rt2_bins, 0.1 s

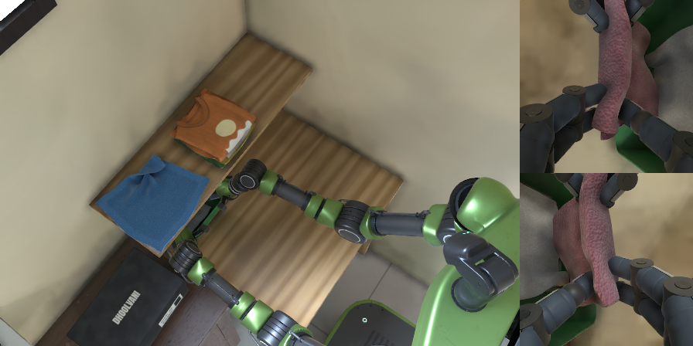R 836 -18 903, 82 53 -22, 26 0 97, 6, tips 0 -13 146, 12 10 148, -12 11 147. L 838 72 902, 82 -53 -22, -26 0 -97, 6, tips 0 15 146, 12 -7 148, -12 -9 148. Base. Camera 190 400 2493, 28 -34 -90, -81 -58 -4

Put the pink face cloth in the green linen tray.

0 126 128 127 128 135 128 255 128 128 128 128 128 128 128 128 128 126 128 127 128 134 128 255 128 128 128 128 128 128 128 128 128 128 128 128
